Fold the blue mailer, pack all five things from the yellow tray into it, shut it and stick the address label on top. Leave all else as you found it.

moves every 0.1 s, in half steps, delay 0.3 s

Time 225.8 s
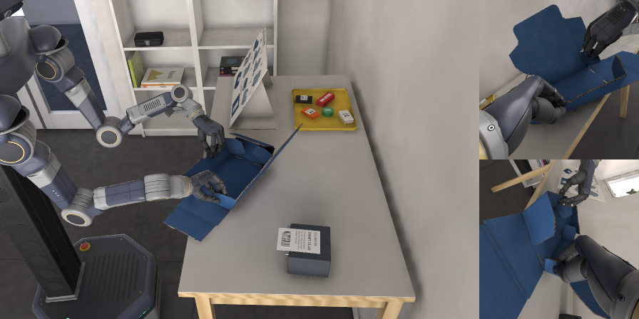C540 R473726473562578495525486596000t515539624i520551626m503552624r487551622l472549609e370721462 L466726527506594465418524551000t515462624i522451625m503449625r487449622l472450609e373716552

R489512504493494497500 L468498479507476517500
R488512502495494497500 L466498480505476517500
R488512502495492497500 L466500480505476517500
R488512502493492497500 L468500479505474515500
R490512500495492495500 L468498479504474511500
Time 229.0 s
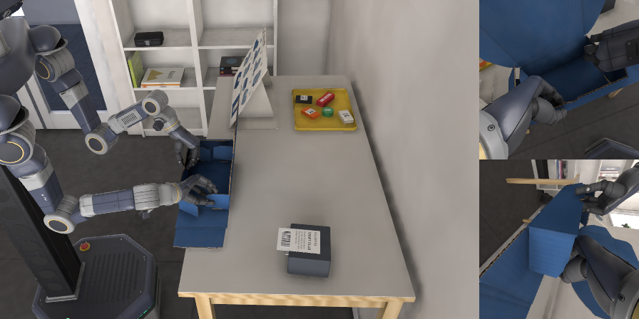C540 R468730474579561497505497600000t514539624i521551626m503552624r487551622l472549609e358723458 L445726512484595475401485503005t515467624i520447625m504446625r487445622l473447610e367718545

Lt500524500i501472500m500473500r500473500l500479496
Lt501518499i500474498m500476500r500478500l501483495
Lt500513498i500485498m500483500r500485499l501489495
Lt500507498r500491499l500492496
Lr500494499
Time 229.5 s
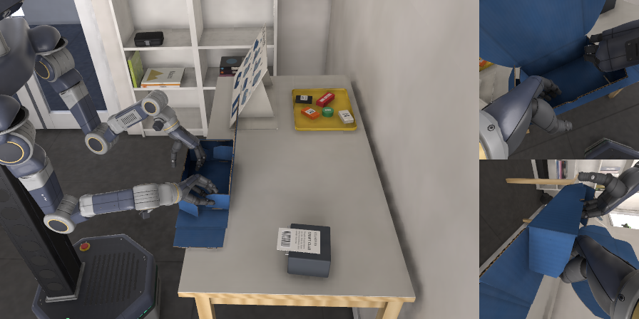C540 R468730474579561497505497600000t514539624i521551626m503552624r487551622l472549609e358723458 L445726512484595475401485503074t515499625i521410626m504410626r487411623l472409608e367718545

hold
hold
hold
hold
hold
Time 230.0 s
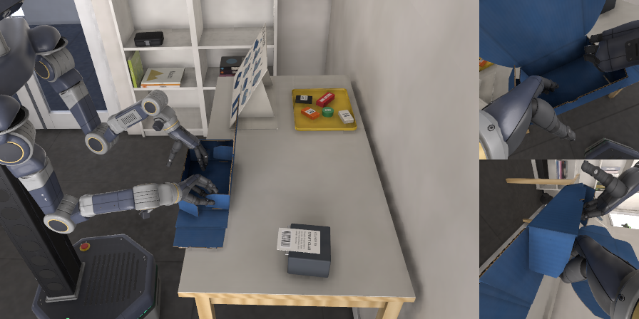C540 R468730474579561497505497600000t514539624i521551626m503552624r487551622l472549609e358723458 L445726512485595475401485503096t515512623i521394624m504394626r487393621l472396602e367718545

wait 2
L500494500
L496470501499504492500
L492444503499506484500
Ri498479489 L493438505501510482500
L497446509503514481500
L504462513505522481500
L509474517509528480500
L509480519511530480500
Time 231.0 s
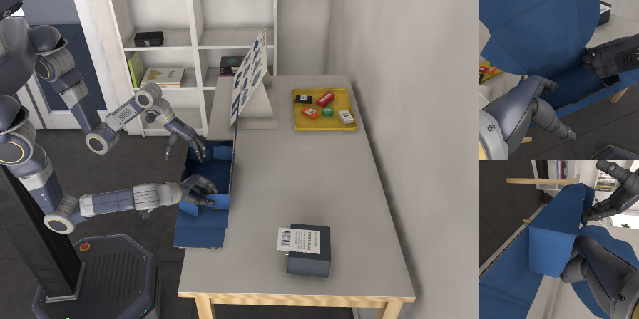C540 R468730474579561497505497600000t514539624i521551626m503552624r487551622l472549609e358723458 L445716513493597475400494507096t515512623i521394624m504394626r487393621l472396602e368718545

L509482519509530480500
L510482521509530480500
L512482520509532480500
L512484520507532481500
L512486520505530481500
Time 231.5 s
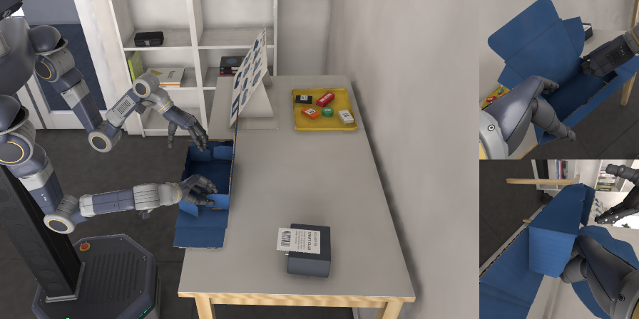C540 R468730474579561497505497600000t514540624i520551625m503552624r487551622l472549609e358723458 L447709517506598483406511532096t515512623i521394624m504394626r487393621l472396602e369717547

L512488520503530481500
L512490522499532482500
L512490522497532484500
L512492522495532485500
L514494522493534485500
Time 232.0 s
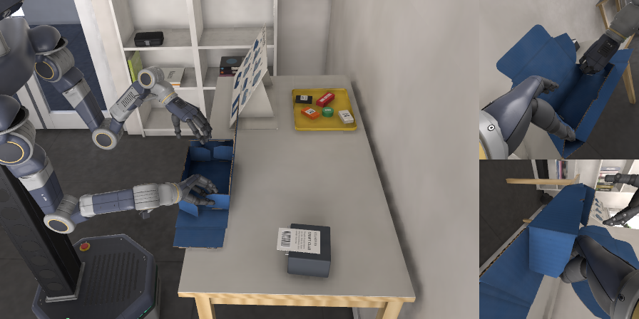C540 R468730474579561497505498600000t514540624i520551625m503552624r487551622l472549609e358723458 L451705523519597485423525559096t515512623i521394624m504394626r487393621l472396602e371717551

L514496522491534485500
L516496522490534488500
L516498522490534488500
L516498522490534488500
L514498522490534488500
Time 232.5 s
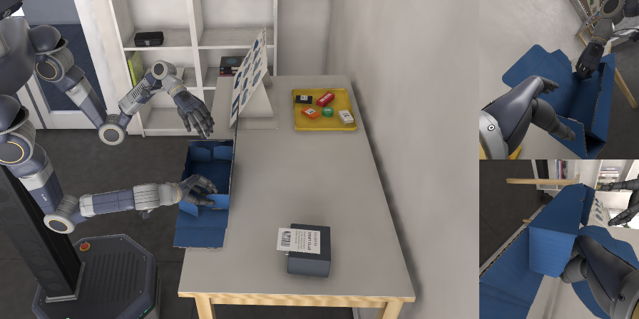C540 R468730474579561497505498600000t514540623i520551625m503552624r487551622l472549609e358723458 L455702529527592472450538578096t515512623i521395624m504393626r487393621l472396602e375715555

L516498522490534488500
L516496522490534488500
L516496522490534488500
L516498522490534488500
L518500519490532490500
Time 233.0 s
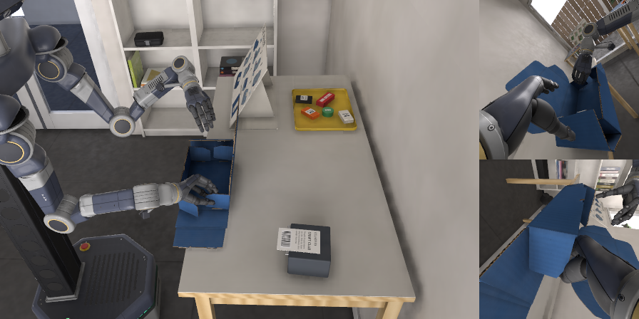C540 R468730474579561497505498600000t514540623i520551625m503552624r487551622l472549609e358723458 L460702534526585455482550585096t515512623i521395624m504393626r487393621l472396602e385710560

L515504518492530489500
L510518512492524491500
L506536509493516495500
L503550506493508497500
L500558502494502499500
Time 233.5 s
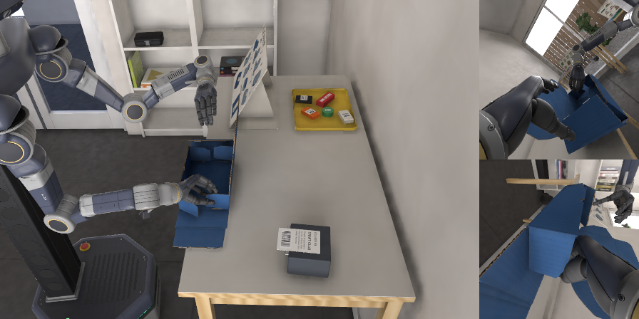C540 R468730474579561497505498600000t514540623i520551625m503552624r487551622l472549609e358723458 L464701540518578440515559580096t515512623i521395624m504393626r487393621l472396602e396699566

L498564500496500501500
L498562498496500501500
L498546490
L497528480498500500500
L495506474
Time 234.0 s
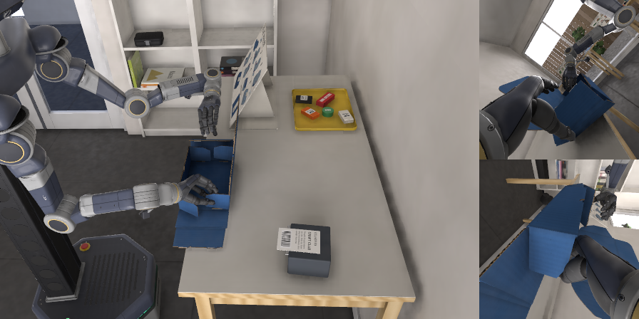C540 R468730474579561497505498600000t514540623i520551625m503552624r487551622l472549609e358723458 L465715541515573433522563574096t515512623i521395624m504393626r487393621l472396602e397698569

L497488474
L498476476
L498472476
L497474474
L497478470
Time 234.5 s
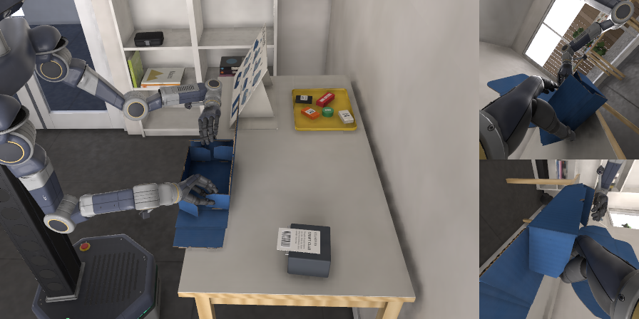C540 R468730474579561497505498600000t514540623i520551625m503552624r487551622l472549609e358723458 L465721536515572432522565573096t515512623i521395624m504393626r487393621l472396602e395700567

L496484468
L496488468t500499501
L496492468
L497494470t500497501
L497496480t500496501
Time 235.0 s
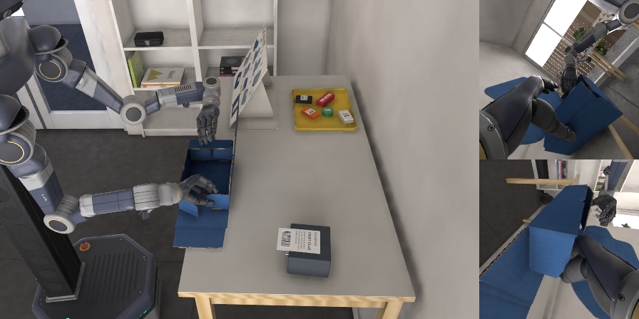C540 R468730474579561497505497600000t514540623i520551626m503552624r487551622l472549609e358723458 L464715529515572432522565573096t515514622i521395624m504393626r487393621l472396602e394701563

hold
Lt501494502
Lt501493502
Rt504533482
Lt500489503i500504501m500504499r500505500l500503502
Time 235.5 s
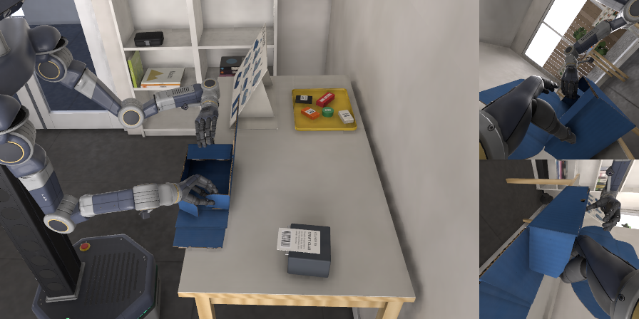C540 R468730474579561497505497600000t514540623i520551626m503552624r487551622l472549609e358723458 L464713523515572432522564573096t515516622i521395624m504393626r487393621l472396602e393703560

L500502498502500500500t500491503i500512501m500512500r500513500l500509505
L502506500506500497500t500492503i500514501m500512500r500513500
L504506501508498497500i500511500m500512500r500513500l500509504
L504506501508498497500t500499501i500511500m500512500r500513500l500510503
L504506501508498499500i500511500m500512500r500513500l500510502
L504506501508498499500i500510500m500512500r500512500l500513501
L505506503508498497500i500511500m500512500r500511500l500512500
